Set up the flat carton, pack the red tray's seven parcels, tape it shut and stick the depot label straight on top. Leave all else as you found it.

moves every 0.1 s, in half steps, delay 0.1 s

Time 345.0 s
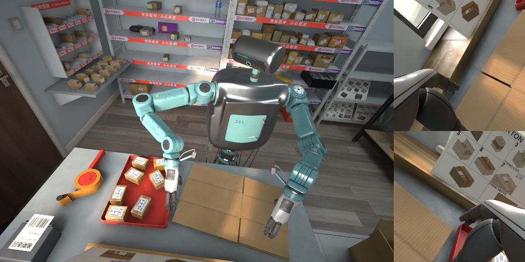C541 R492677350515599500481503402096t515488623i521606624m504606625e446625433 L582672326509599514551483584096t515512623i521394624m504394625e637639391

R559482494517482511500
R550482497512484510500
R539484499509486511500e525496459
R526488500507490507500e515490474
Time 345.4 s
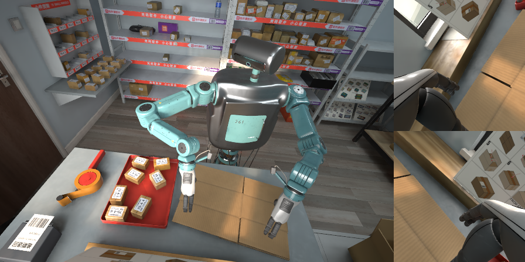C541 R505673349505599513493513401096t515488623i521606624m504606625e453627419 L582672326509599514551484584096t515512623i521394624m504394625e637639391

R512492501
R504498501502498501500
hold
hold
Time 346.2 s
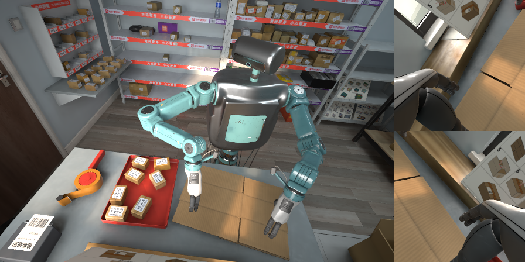C541 R508674349500599517498517401096t515488623i521606624m504606625e455631415 L582674326508599514551484584096t515512623i521394624m504394625e637642391

R501550498e506584494 L499552497e489570498
R500550500e506582494 L501550498e489568498
R499542502e506576494 L502542501e491564496
R499528502e507568493 L499526502e490556493
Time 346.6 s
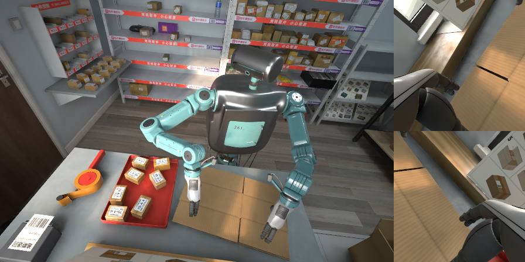C541 R508684349500599517498517401096t515488623i521606624m504606625e456648414 L582685326508599514551484584096t515512623i521394624m504394625e635657391

Re507548493 Le491532496
R500500500
hold
hold
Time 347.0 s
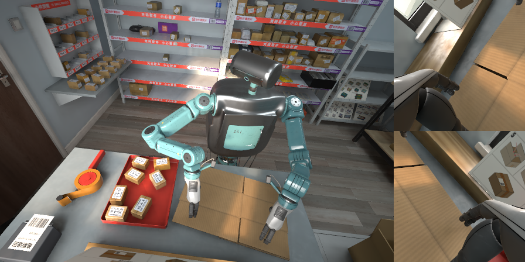C541 R508685349500599516498516401096t515488623i521606624m504606625e457654414 L582685326508599514551484584096t515512623i521394624m504394625e634661390

L500502500
R499504494 L499502494t500498501i500502501m500503500
R495504468 L494504470t500496501m500501500e489470488
R491506441 L489506445t500483504i500511503m500506501e478442478
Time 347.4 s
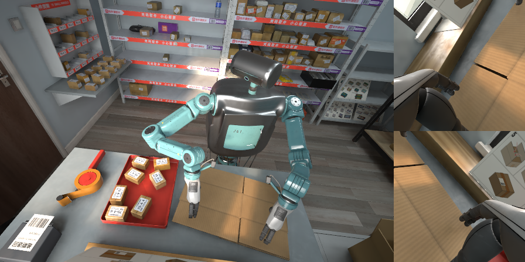C541 R508686346500599517498517401096t515488623i521606624m504606625e459654412 L582686323509599514551483584096t515510624i521396625m504395625e633658389

R492506454 L494504455t500498501i500503501m500503500
R497502483 L499500483t500489502i500507502m500504500
Lt500506498i500497499m500500499
L500498500t500505499
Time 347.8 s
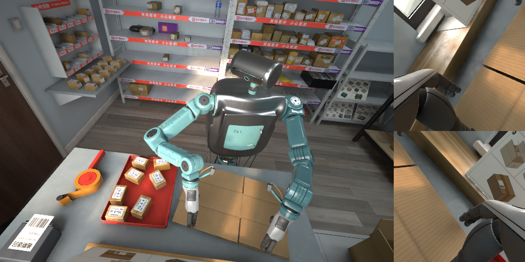C541 R507686340500599517498517401096t515488623i521606624m504606625e461655409 L581686318509599514551483584085t515501626i521402627m504399625e630652387

Lm500499500
hold
hold
R494508487 L494508487
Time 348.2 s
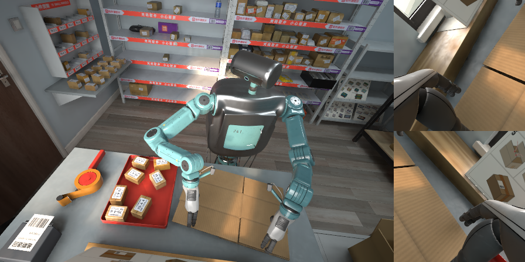C541 R507686340500599517498517401096t515488623i521606624m504606625e461655410 L581686318508599514551484584093t515508624i521402627m504398625e630652387

R490518475 L489518473e478468493
R491526477 L489524476e483470493
R496528488 L496526488e492486497
R498526496 L499526497
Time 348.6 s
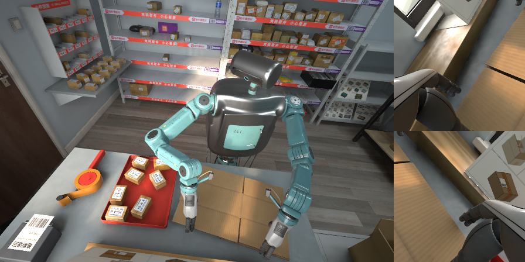C541 R505690336500599517498517401096t515488623i521606624m504606625e462656409 L579690314509599514551483584093t515508624i521402627m504398625e627648386

R500522500 L501522498
R500520500 L500520500e506502499
R500514500 L500516500e507500497
R500508500 L501508498
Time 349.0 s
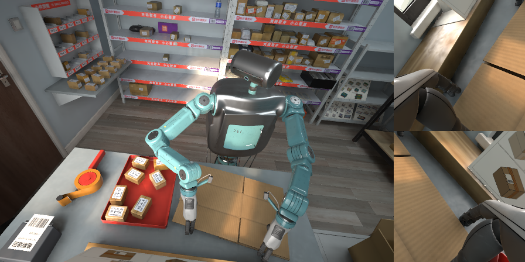C541 R505695336500599516498516401096t515488623i521606624m504606625e462658410 L579695313508599514551484584093t515508624i521402627m504398625e627648387

L500506500
L500506500
hold
R501506503 L502506501
R504504512503498499500m500502500 L507502514e524508499
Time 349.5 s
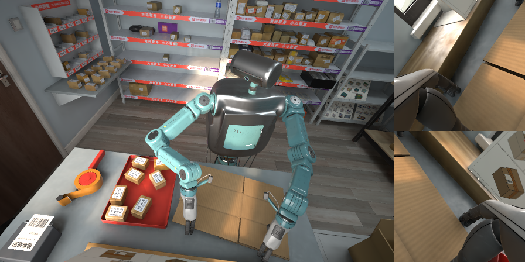C541 R505695336500599515498515401096t515488623i521606624m504605625e462658410 L579695313508599513551484584092t515508624i521402627m504399625e628648387

R509502523503496499500 L512502532503496499500e550516500
R513502530503494499500 L516502544503494499500e563524503
R514502533503492499500 L517502550503494499500
R512502532503492499500m500498501 L519502551503494499500i500497499
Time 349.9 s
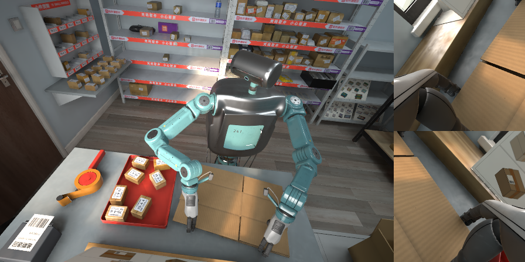C541 R507695340500599515500515401096t515488623i521606624m504609625e461658412 L581695319508599514549484586093t515508624i521401626m504398625e636651387

R512502532503492499500m501497501 L521502552503492499500m500502501
R514502533503492499500 L521502552503492499500i500496498
R515504532503492499500m501497501 L519502551503492499500i501496498
R513504530503492499500m500497501 L519502551503492499500i501496497
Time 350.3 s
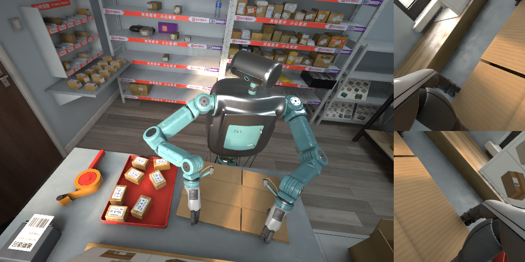C541 R509695346499599515506515401096t515488623i521606624m504607625e458658415 L585695330507599514545484588094t515508624i521401626m504398626e648657390

R515504532503492499500 L519502551503492499500m500502500
R515504532503492499500 L519502551503492499500
R515504532504492501500 L519502551503492499500i500499499
R515504532504492501500 L519502551503492499500i500501501
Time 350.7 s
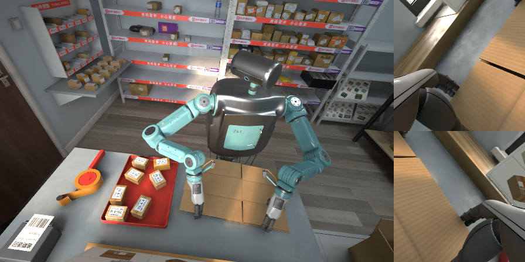C541 R512695353498599515511515402096t515488623i521606624m504607625e457657417 L589695340506599514539485591095t515508624i522397623m504399625e656661393

R513498530502492501500 L517498547503494499500i500502502
R508474520 L511472531m500501500
R503444509 L503444514501498498500
R502430516m500501499 L502430516m500499500
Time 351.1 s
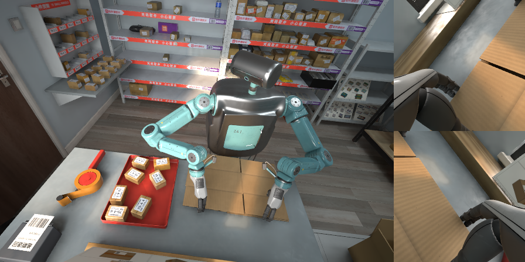C541 R515691359497599516516516403096t515488623i521606624m504605626e455655417 L592691350505599515535484592094t515508624i522398625m504400625e661662395

R502438526 L503436524e503466488
R501462520 L502460518
Rm500501500 L500486507
R500500500
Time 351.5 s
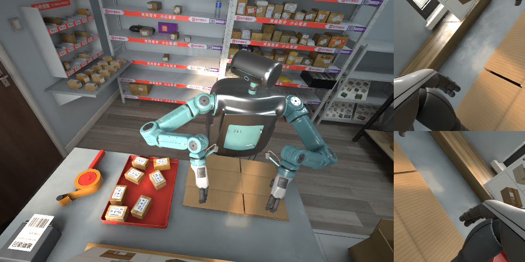C541 R515680362497599516516516403096t515488623i521606624m504606625e455652417 L592680354506599515535484592094t515508624i522399625m504399626e661657393

hold
R500498500 L500498500
R500488500e502494501 L500490500e495498504
R500474500e505484503 L500474500e489490509
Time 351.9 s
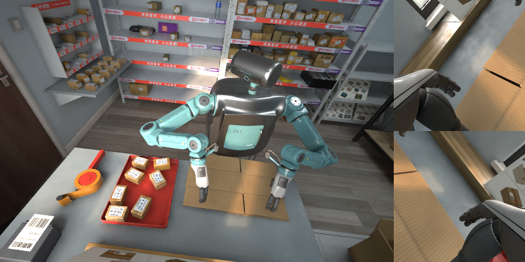C541 R515680362497599516516516403096t515488623i521606624m504606625e455652417 L592680354506599515535484592094t515508624i522399625m504399626e660657393

R501458503e508474506 L501458503e487476513
R501448503e509468504 L501448503e487466513
R500446500e511464502 L500446500e486462510
R501454498e508466503 L498454499e488464511
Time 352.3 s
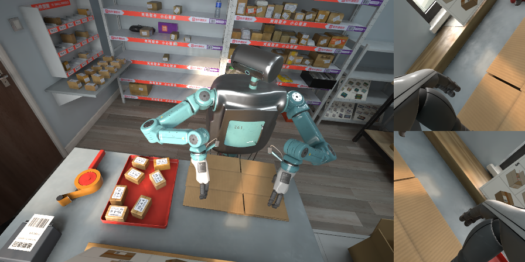C541 R515670363497599516516516403096t515488623i521606624m504606625e457645417 L592670354506599515535484592094t515508624i522399625m504399626e657650396

R500460500e508468506 L500460500e490466512
R500460500e507466507 L500460500e491464513
R500460500e507464507 L500460500e490464512
R501466498e507468507 L501466498e488468514
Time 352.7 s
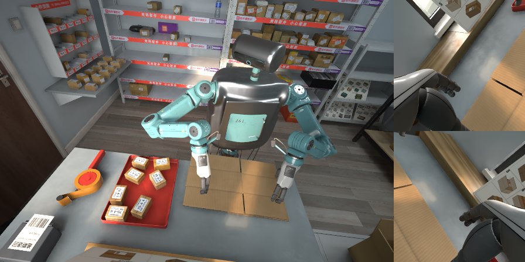C541 R515662363497599516516516403096t515488623i521606624m504606625e458639418 L592662354506599516535483592094t515508624i522399625m504399626e656644398

R501480498e507478507 L501480498e490480515
Re504494505 Le492496509
hold
R498500499
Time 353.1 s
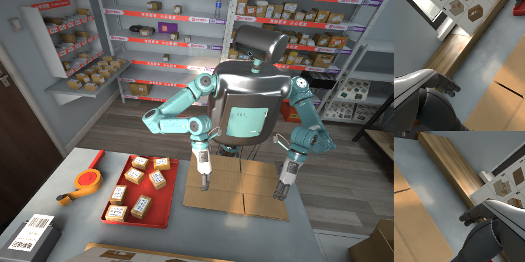C541 R515657362497599516516516403096t515488623i521606624m504606625e460635419 L592657354506599515535483592094t515508624i522399625m504399626e654640401

hold
hold
B498501499
B489503495
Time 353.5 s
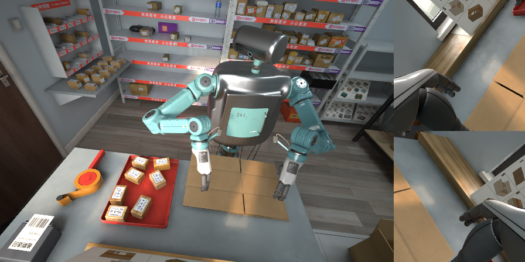C541 R515657362497599516516516403096t515488623i521606624m504606625e460635419 L592657354506599515535484592094t515508624i522399625m504399626e654640401

B476508488
B463513481
B453517476
R502498504500500500500 B447519473
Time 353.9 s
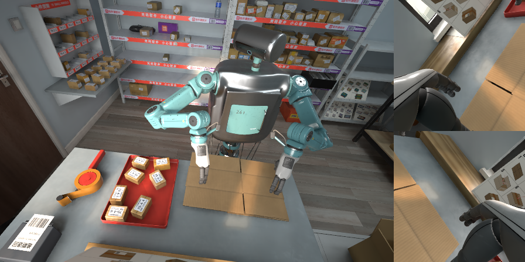C541 R514657377498599516512516402096t515488623i521606624m504606625e462635441 L591657365507599515539483591094t515508624i522399625m504399626e654640412

L500500500 B446520472
B449519473
B455516477
B464512482
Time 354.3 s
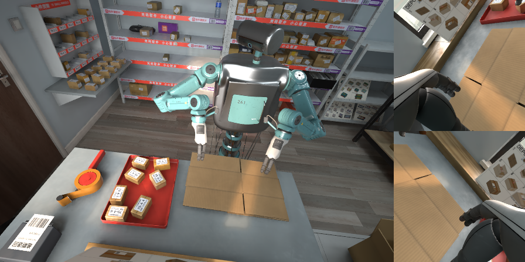C541 R514657404499599516504516401096t515488623i521606624m504606625e465635467 L589657386508599514546484587094t515508624i522399625m504399626e656640425

B477508488
B491504495
hold
hold
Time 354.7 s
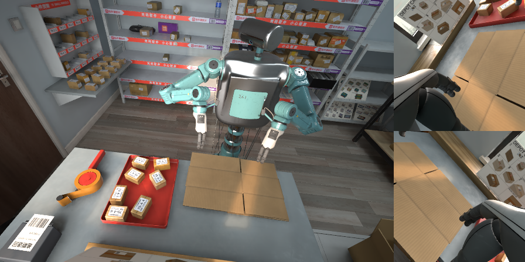C541 R515657418500599516500516401096t515488623i521606624m504606625e469635482 L590657397508599514549484586094t515508624i522399625m504399626e657640433

hold
R501498503
hold
hold
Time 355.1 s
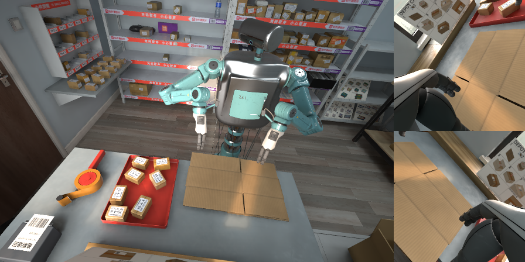C541 R515657417500599517500517401096t515488623i521606624m504606625e469635482 L589657396508599514549484586094t515508624i522399625m504399626e657640433

hold
hold
R505500503493490500500t500504501i500495501m500495500 L500500507491512506500t500496500i500506500m500504500
R510500507486482500500t500510501i500490501m500489500 L500500514482524512500t500490500i500511500m500510500
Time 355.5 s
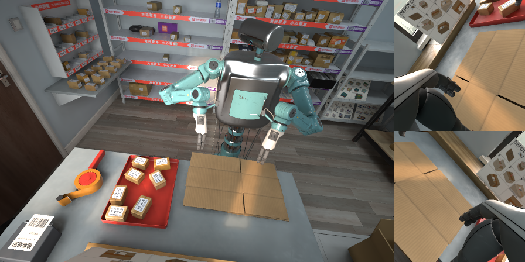C541 R515657417500599516501516401096t515488623i521606624m504606625e468635483 L589657396508599513550485585094t515507624i522399625m504399626e659641433

R512498510483478501500t500511501i500488501m500488500 L502498518477528516500t500489500i500512500m500511500
R512498510483478501500t500513500i500488500m500488500 L501498517477526516500t500490500i500512500m500512500
R513500509483478501500t500512500i500488500m500488500 L500500514477526516500t500490500i500512500m500512500
R512498508483478501500t500512500i500489500m500488500 L502500516478528515500t500489500i500512500m500512500
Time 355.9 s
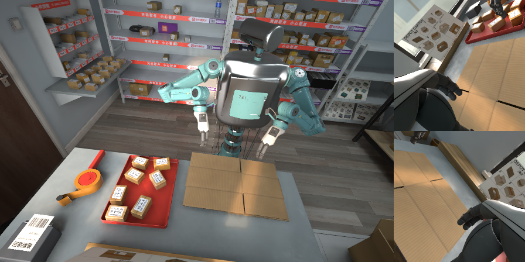C541 R517657419498600505515505401078t515500624i521593626m504594625e466635488 L589657399499600498565502576070t515496625i521412625m504410626e666645437

R512498510483476501500t500513500i500488500m500488500 L502500518480528516500t500490500i500512500m500512500
R512500510481476500500t500512500i500488500m500488500 L501502517479526517500t500491500i500507500m500511500
R512502510482476498500t500510500i500489500m500488500 L501504517478526519500t500491500i500505500m500506500
R515502510482476498500t500508500i500495500m500495500 L502504518478526519500t500501500m500501500
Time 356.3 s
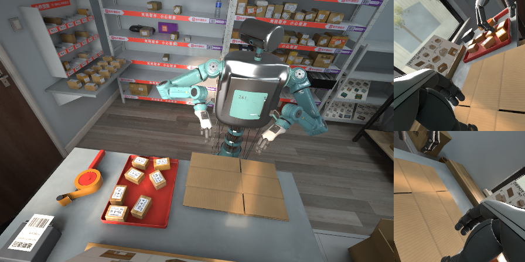C541 R520657420498599489534491407045t515517624i521576626m504577625e462632497 L589657402484597482578524557042t515483625i521427625m504427626e678651446

R517502511481476497500t500502500i500496500m500496500 L501504520478524519500t500491498i499509498m500504498
R516504513482476495500t500503500m500498500 L500506522477522521500t500498500i500502500m500502500
R516508513482476495500i500496499 L502508523477520523500t500494499i500503500m500502500
R517508511481476492500t500510498i500493498m500496499 L502510523479520524500t501485497i500508498m500505499
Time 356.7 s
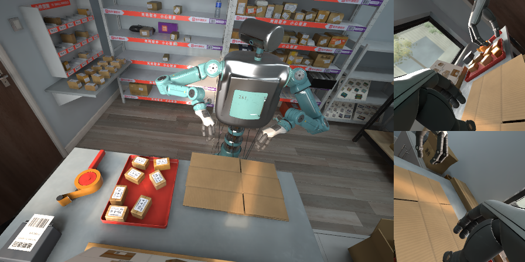C541 R523657422503597477548479415035t515521624i521571626m504571625e460630504 L588657406468590471582542540031t515477624i521433624m504430625e685654452

R517510511479476491500t500502500i500499500m500499500 L502512523480516527500t500499500i500498500m499500500
R516514513481476490500t500499500i500503501 L501516524478514529500m500499501
R517516514480478487500i500504501 L498520525479510532500m500497501
R518518512479480484500m500501500 L499522523481504533500
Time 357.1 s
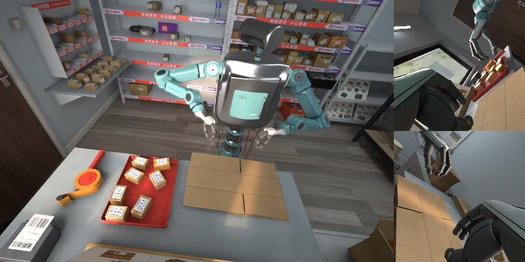C541 R528660424515592464562462431030t515525624i521569625m504569625e457622513 L588660411445574462574565519029t515474624i521431625m504430625e695657466

R520520513481484482500 L499522523483500532500
R517522514480486480500 L501526524483496532500t500501500
R517526514480490480500 L500528526485490533500
R517528511479492477500 L498530525488486533500
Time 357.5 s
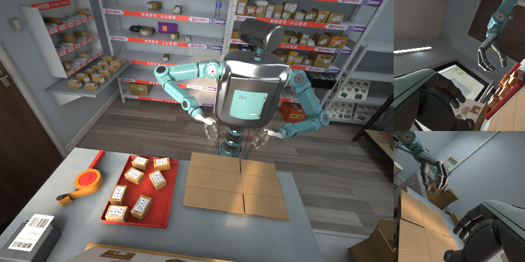C541 R532664427532582453563444445032t515523624i521570625m504570625e457621515 L587664416430554453556582510032t515476624i521430625m504429625e697660475

R518530512480494475500 L496528524488482533500
R517528511479498477500 L496530524489480531500
R516530513482502476500 L496532524491476528500
R516532513482504476500 L495532523493472524500
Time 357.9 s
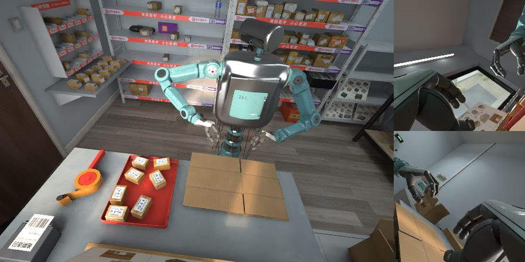C541 R537669429547567443553427457032t515523624i521570625m504570625e459628516 L586670421427532439534594509032t515477624i521430625m504429625e691669488

R517534511482506476500 L495532523495470523500
R517534511482508476500 L493532522494468520500
R517532511481510478500 L493532522492468516500
R517534511483512479500 L493532522493466514500
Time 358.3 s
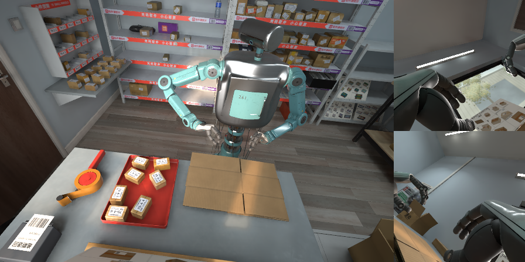C541 R540676431554550432536414465032t515523624i521570625m504570625e464642519 L586676425439518423516598510032t515477624i521430625m504429625e678677501

R518534509482514481500 L493532522492464512500
R518536509482516481500 L492534519493464510500
R516542508483514482500 L492540516493466510500
R514550507486512486500 L491548513494470508500
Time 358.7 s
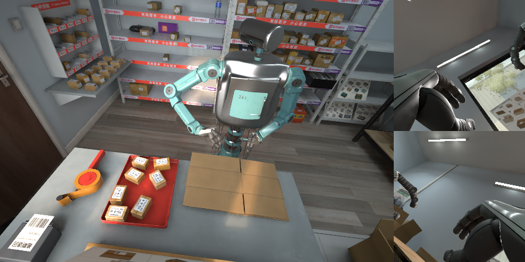C541 R544683433553532421519405475032t515523624i521570625m504570625e474656522 L585683429460508409505600507032t515477624i521430625m504429625e662681510

R509570501491508492500 L492570504498482503500
R503584495498504496500 L495584497499492502500
R502558494 L496558495
R502522497500500500500 L497522498
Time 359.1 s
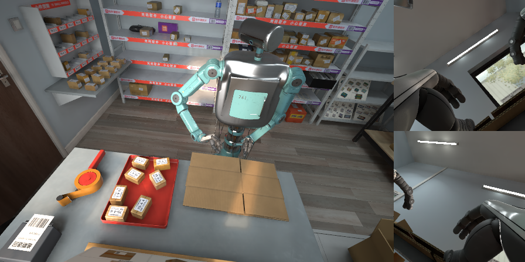C541 R545697433550524417512403480032t515523624i521570625m504570625e484665519 L584698430471505404501600504032t515477624i521430625m504429625e651682506

R500502500 L500504500501500498500
hold
hold
hold
